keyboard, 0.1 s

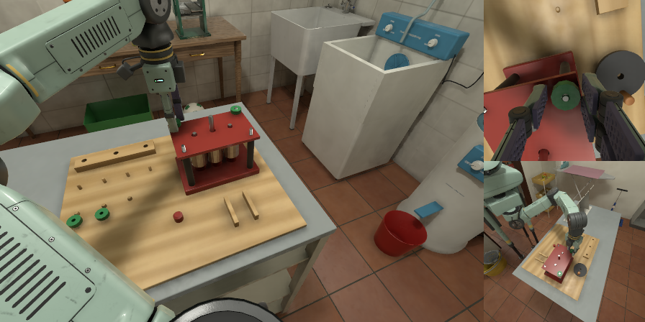R -168 324 472, 0 100 0, -14 0 99, 36. Base. Head -10 45. Camera 493, 0 70 71, 100 0 0

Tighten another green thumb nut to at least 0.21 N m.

> q1 x36
